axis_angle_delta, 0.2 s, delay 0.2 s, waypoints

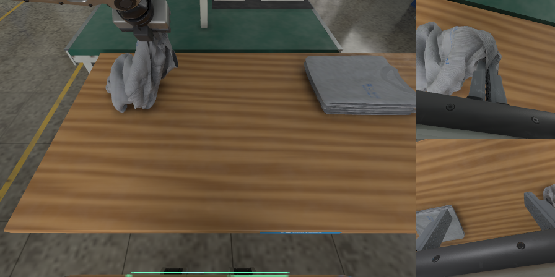R 386 -122 501, 0 0 -100, 0 100 0, 110. L 635 139 249, 67 -2 -74, -3 -100 0, 4. Base. Head 0 55. Camera 112 0 519, 57 0 -82, 0 -100 0

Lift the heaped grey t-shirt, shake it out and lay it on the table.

right position: 0.0 0.0 0.0
left position: -1.5 -1.6 8.3; rotation: 0.00 -0.99 -0.17 3.0; gripper: 0.1
base: 0.0 0.0 0.0
head: 0.0 0.1
